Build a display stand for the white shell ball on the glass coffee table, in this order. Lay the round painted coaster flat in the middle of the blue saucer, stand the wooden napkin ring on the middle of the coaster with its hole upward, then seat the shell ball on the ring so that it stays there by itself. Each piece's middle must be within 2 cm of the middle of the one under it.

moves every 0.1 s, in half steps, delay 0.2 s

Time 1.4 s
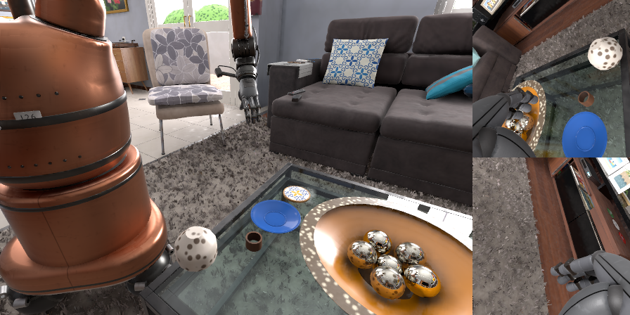C526 R392561307500600499515499401081t513490603i518589604m503590605r489590602e325473320 L506555425500600500485499599080t513531589i518390590m503389591r489389587e490439435

hold
hold
hold
hold
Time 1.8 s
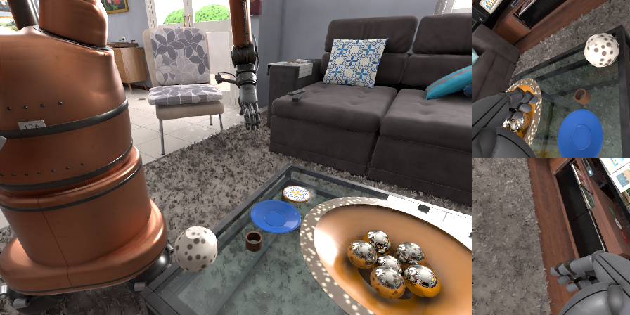C526 R392565307500600499515499401081t513490603i518589604m503590605r489590602e325477320 L506559426500600500485499599080t513531589i518390590m503389591r489389587e490442435

L517520489498484502500
L536538479498466504500
L550554472496460504500
L558562468496460504500
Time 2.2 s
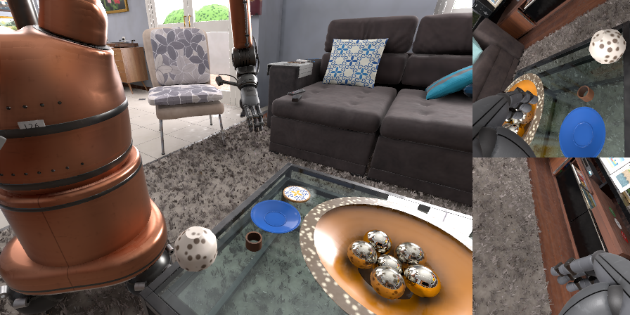C526 R392565307500600499515499401081t513490603i518589604m503590605r489590602e325477320 L509561424499600500477500597080t513531589i518390590m503389591r489389587e491444435

L563566466496458504500
L565566463498458502500
L563568464498460502500
L561572466496460504500
